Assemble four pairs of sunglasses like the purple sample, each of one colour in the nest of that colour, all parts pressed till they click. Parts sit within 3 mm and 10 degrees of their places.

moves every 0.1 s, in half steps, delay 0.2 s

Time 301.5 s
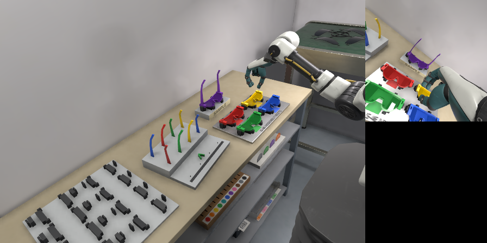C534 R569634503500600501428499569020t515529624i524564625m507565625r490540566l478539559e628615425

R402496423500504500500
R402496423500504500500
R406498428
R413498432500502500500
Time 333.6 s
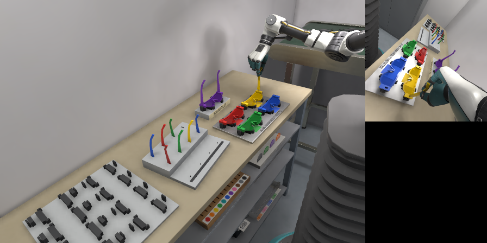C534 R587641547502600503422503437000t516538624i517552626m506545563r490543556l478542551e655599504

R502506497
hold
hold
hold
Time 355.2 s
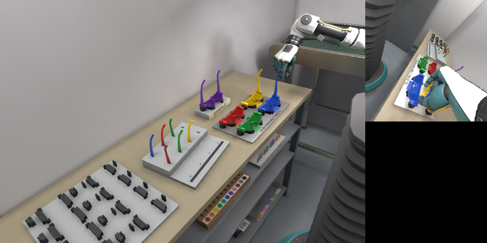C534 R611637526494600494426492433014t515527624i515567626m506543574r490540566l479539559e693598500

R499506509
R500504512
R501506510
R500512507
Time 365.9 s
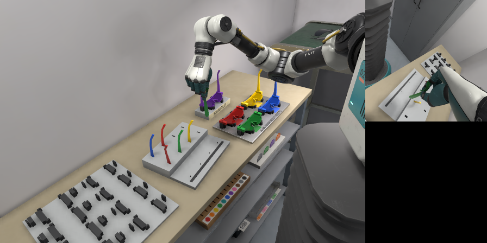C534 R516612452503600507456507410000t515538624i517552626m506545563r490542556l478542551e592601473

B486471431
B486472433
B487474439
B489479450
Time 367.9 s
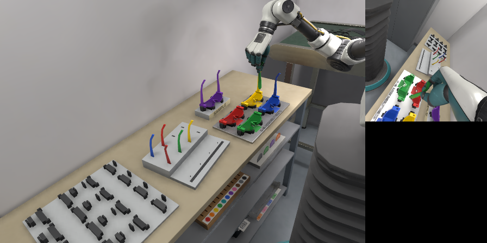C534 R573613496503600503427505432000t515538624i517552626m506545563r490542556l478542551e651601488

R498584496500500500500
R499576497
R499556497
R499538497
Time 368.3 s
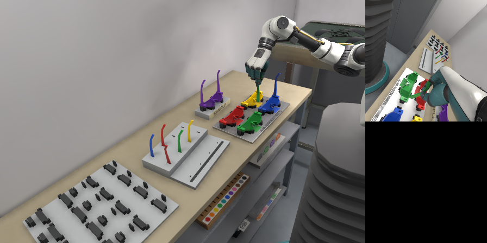C534 R573630497500600499428499430000t515538624i517552626m506545563r490542556l478542551e655607483

R499518497
R501504498
hold
R499496497
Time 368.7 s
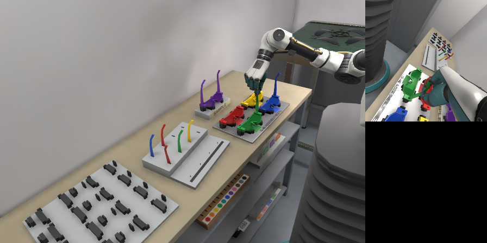C534 R573640497500600499428499430000t515538624i517552626m506545563r490542556l478542551e655612479

hold
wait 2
R499502497
R499506497
R499510497
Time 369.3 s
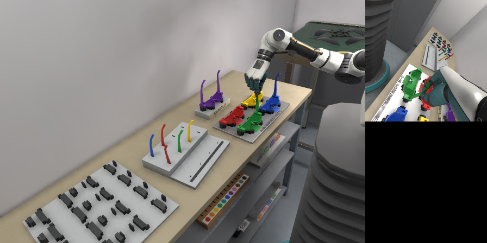C534 R573640497500600499428499430000t515538624i517552626m506545563r490542556l478542551e655612479

R499510497
hold
hold
hold
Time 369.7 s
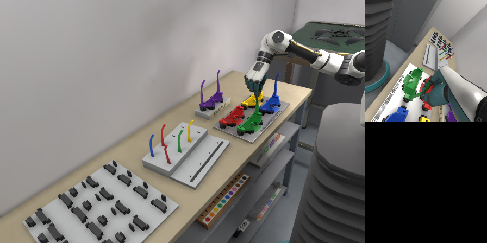C534 R573642497500600499428499430000t515538624i517552626m506545563r490542556l478542551e655613478

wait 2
Rt501504499i501495499
Rt499500500i500499500
Rt500498500i500502500
Rt500496500i499504500
Rt501490500i499513499m500499503r500499502l500499501
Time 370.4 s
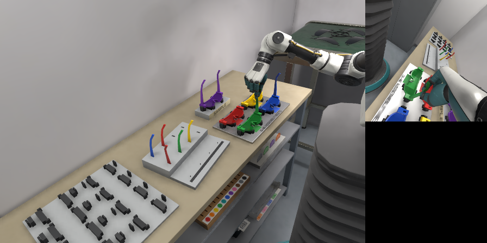C534 R573643497500600499428499430000t515537624i517553626m506545563r490542556l478542551e655613478

Rt501487499i498519498m500499507r500498506l501497503
Rt500492500i499513498m500497505r500499505l500499504
Rt499498500i499505500m500500505l501499503
Rm500501504r500500502l500501504
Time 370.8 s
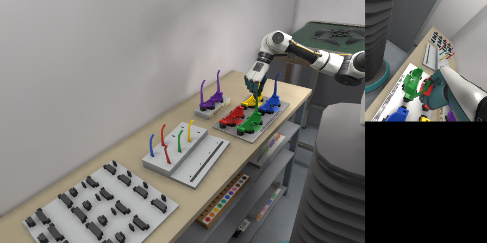C534 R573643497500600499428499430010t515528624i516562626m506544566r490541558l478541552e655613478

Rt500502500m500501505r500500502l501499504
R500490496m500500502l501499504
R501476491m500500502r500500502
R502466489r500500502
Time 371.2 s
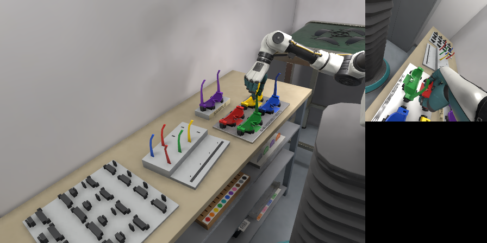C534 R573643497500600499428499430015t515526624i515568626m506544572r490541562l478540557e655613478

R502464489r500500502
R502472489r500500502
hold
hold
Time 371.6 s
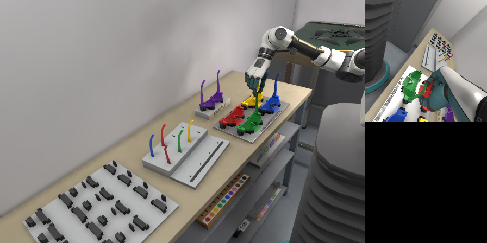C534 R573637496500600499428499430014t515527624i515567626m506544574r490541565l479539559e656610480

hold
hold
R499496497
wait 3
R513500487493500508500
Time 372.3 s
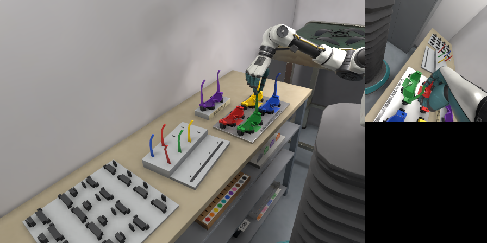C534 R574635495500600499428499430014t515527624i515567626m506544574r490541566l479539559e657610481

R525502478486500512500
R530504485487500511500
R527506497
R516510500498500503500
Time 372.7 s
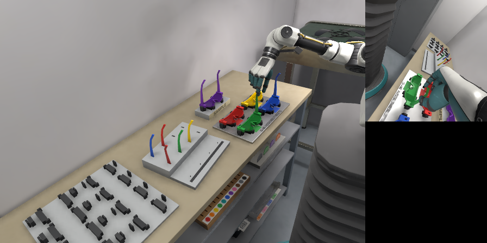C534 R577636492494600493429491431014t515527624i515567626m506544574r490541566l479539559e665604483

R504514500499500502500
R501512505
R504508509
R506506513
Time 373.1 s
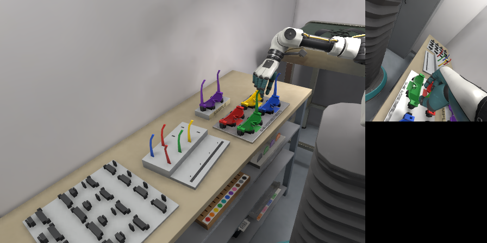C534 R580639493492599491429488431014t515527624i515567626m506544574r490541566l479539559e671598484

R506510510m500500501
R503518507
R501526503
hold
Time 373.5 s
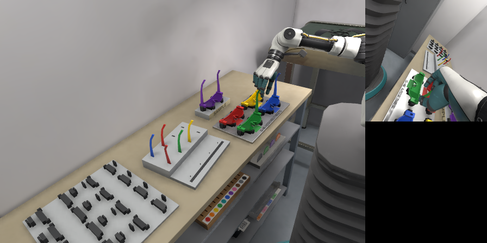C534 R581640495491599491429487431014t515527624i515567626m506544573r490541566l479539559e671597485

R502524504m499500503
hold
hold
Rm500499504
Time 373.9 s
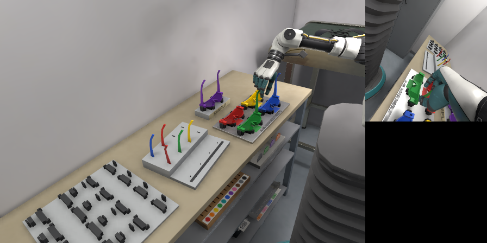C534 R580640495489599491429486431014t515527624i515567626m506544572r490541566l479539559e671598484

hold
R503522502
R503506502m500499505
R503484502
R501458498
R497434493
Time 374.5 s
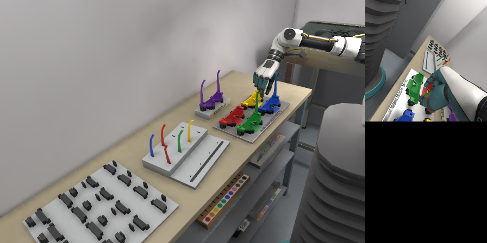C534 R581640495490599491429487431014t515527624i515567626m506543574r490541566l479539559e671597485

R490432489m500500499
R479446485500498500500
R454472475497496501500m500500498
R431492468496496502500
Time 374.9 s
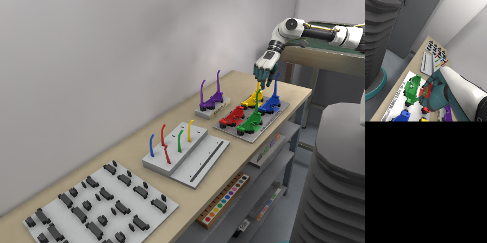C534 R580629495492599491429488431014t515527624i515567626m506543577r490541566l479539559e672589489

R416498462496494502500m500501499
R404498454499494502500
R396498448499492502500
R389498444498492503500
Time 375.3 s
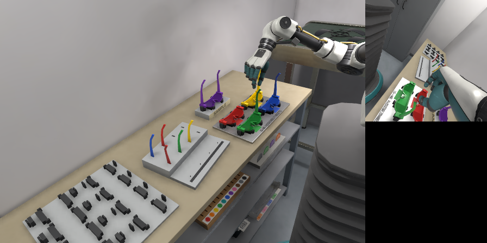C534 R568626489491599488432485429014t515527624i515567626m506543575r490541566l479539559e654608483

R382498439497492505500
R379496437497490505500
R377496436497490505500
R381496438498492503500
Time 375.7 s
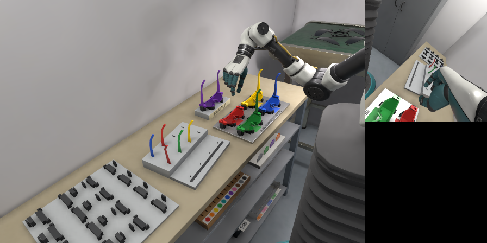C534 R543626478489598485436482425014t515527624i515567626m506544575r490541566l479539559e619621467

R382498439498492503500
R388500443499492506500
R404506450499494506500
R439524469500496504500
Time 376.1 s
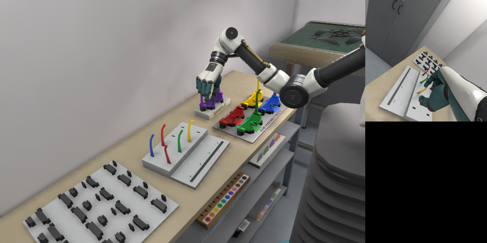C534 R517626464489598481442478421014t515527624i515567626m506544575r490541566l479539559e591615451

R471538485
R490528497
hold
R501498498
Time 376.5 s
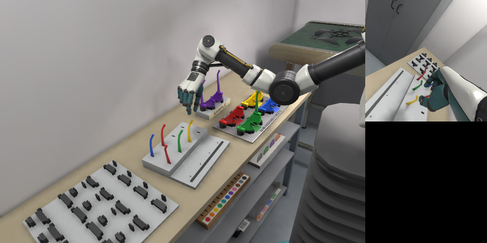C534 R502631457488597480446477419014t515527624i515567626m506544575r490541566l479539559e582608445

hold
hold
R499516497
R498536496500498500500
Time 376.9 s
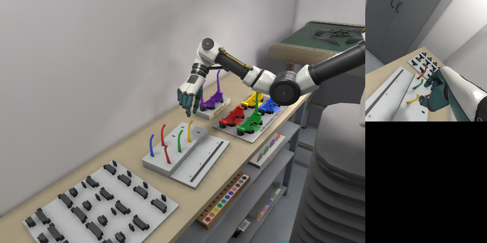C534 R502632457487597480446476419014t515527624i515567626m506544575r490541566l479539559e582608445

R495544497
R492542498
R491540499
R489538498
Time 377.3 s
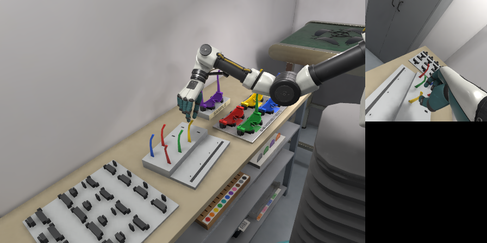C534 R501639457487597480447476419014t515527624i515567626m506544575r490541566l479539559e582608445

R488534500
R489530498
R494516499
R499502497
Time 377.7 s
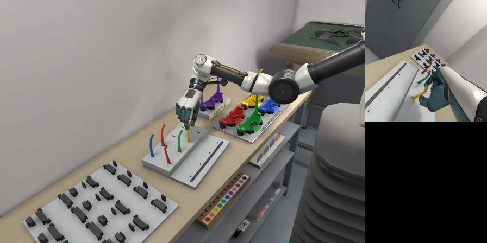C534 R498648457487597480447476419014t515527624i515567626m506544575r490541566l479539559e581606445

hold
hold
hold
Rt500504500i500494500
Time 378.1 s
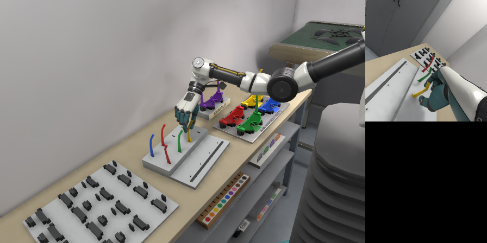C534 R497650458487597480447476419014t515527624i515567626m506544575r490541566l479539559e580605446

hold
Rt500504500i501494500
Rt500504500i501494500
Ri501494500
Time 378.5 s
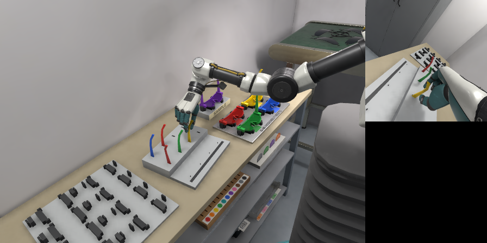C534 R497650457487597480447476419008t515530624i515562626m506544575r490541566l479539559e580605446

Rt500504500i500494500
Rt500504500i501494499
Rt500504500i501494499
Rt500504500i500497500
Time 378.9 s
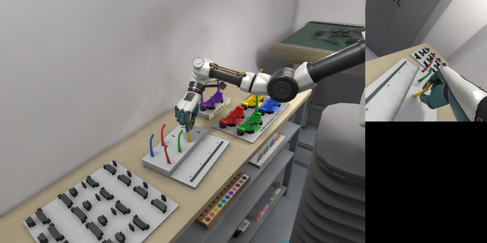C534 R497650457487597480447476419001t515534624i516556626m506544575r490541566l479539559e580605446

Rt500504500i500499500
R501494498t500501500i500498499
R501480498t500503499i501493498m500500499r500500499
R501462498t501508497i502490496m500500497r500500497l500500498
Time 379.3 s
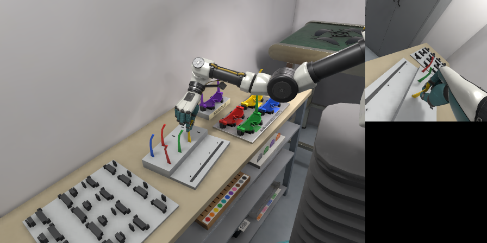C534 R497650457487597480447476419000t515537625i516553626m506544575r490541566l479539559e580605446

R501450498t501510497l501500497
R504446498t501511497m500500497r500500497
R510446503i501491497m500500497r500500497l501501497
R520450514500502500500m500500497
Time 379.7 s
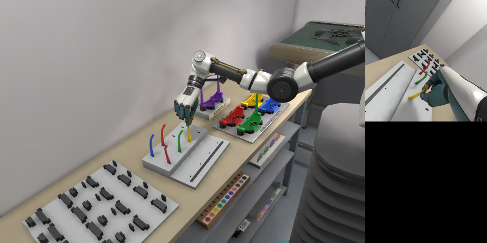C534 R497643458487597480446476419000t515537624i517552625m506544572r490541563l479539557e580605446

R543468537498504499500m500500497r500500497l500500498
R566488560498506499500t502509497m500500497r500501497l500500498
R586498579498508499500
R595500587498510499500m500500497r500501497l500501498
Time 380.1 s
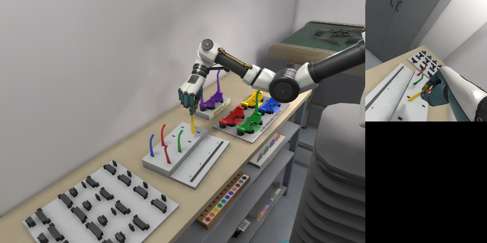C534 R504635464486597480445476420000t515538624i516552626m506544568r490541560l479539555e583607448

R597498588498510499500
R595498587500508500500m500500497r500501498l500501498
R597498588501508498500
R596498589499508497500
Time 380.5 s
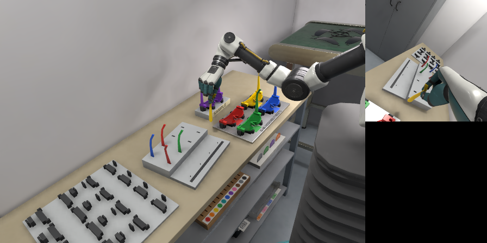C534 R524635483485597481439475425000t515538624i516552626m506544565r490542557l478540552e599614461

R596496589498510499500m500501499r499501499l500501500
R597496588498510499500
R595496587498508499500
R587498580500508500500
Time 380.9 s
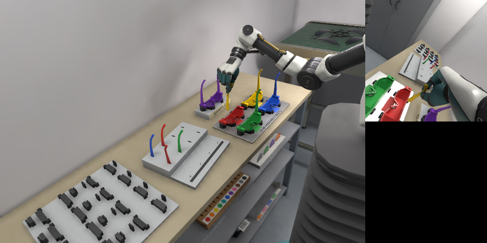C534 R545635503484597481434476429000t515538624i516552626m506545563r490543556l478541551e619612476

R570498562501508498500
R549496543
R524496519500502500500
R507496504
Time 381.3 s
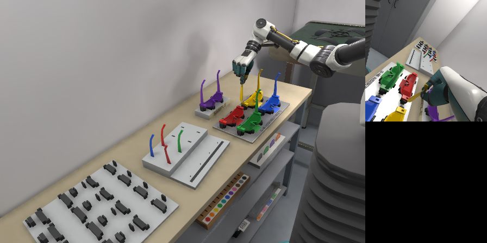C534 R562635519484597482430476433000t515538624i516552626m506545563r489543556l478542551e634605485

hold
hold
hold
R506502501500512500500
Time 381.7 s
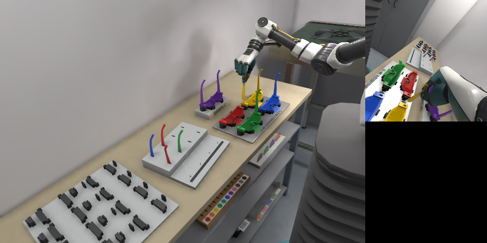C534 R564635521484597482429476434000t515538624i516552626m506545563r489543556l478542551e635604487

R509508505499522502500
R508518502499518502500
R502526497
R499518497
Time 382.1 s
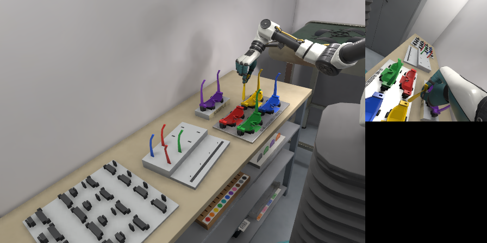C534 R565637522481597483423475441000t515538624i516552626m506545563r489543556l478542551e640604486

R499504497
hold
hold
hold
